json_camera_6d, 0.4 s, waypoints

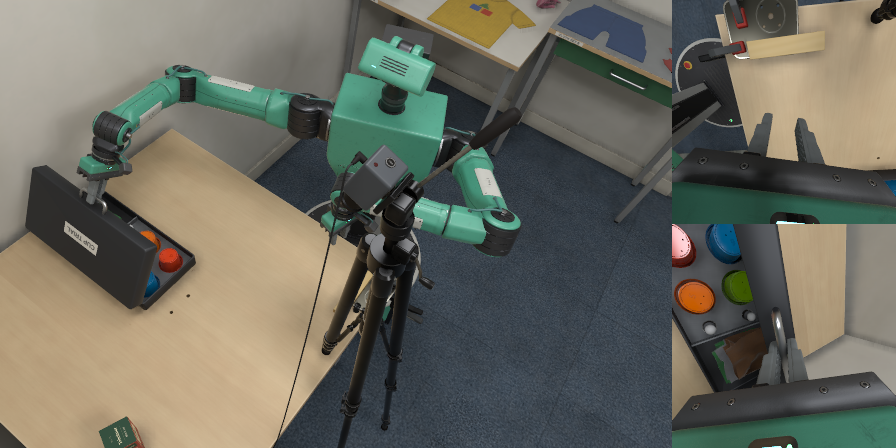R -650 -69 1389, -40 83 39, -41 21 -89, 10. L 6 36 1446, -10 57 82, -76 48 -43, 30. Base. Camera 1418, 11 -58 -81
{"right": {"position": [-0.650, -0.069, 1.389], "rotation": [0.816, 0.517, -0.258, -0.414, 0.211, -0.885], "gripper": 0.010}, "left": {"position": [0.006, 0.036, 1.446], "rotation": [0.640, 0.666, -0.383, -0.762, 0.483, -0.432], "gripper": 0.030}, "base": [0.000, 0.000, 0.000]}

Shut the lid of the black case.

{"right": {"position": [-0.634, -0.080, 1.423], "rotation": [0.815, 0.520, -0.255, -0.407, 0.201, -0.891], "gripper": 0.006}, "left": {"position": [0.006, 0.036, 1.446], "rotation": [0.640, 0.666, -0.383, -0.762, 0.483, -0.432], "gripper": 0.030}, "base": [0.000, 0.000, 0.000]}
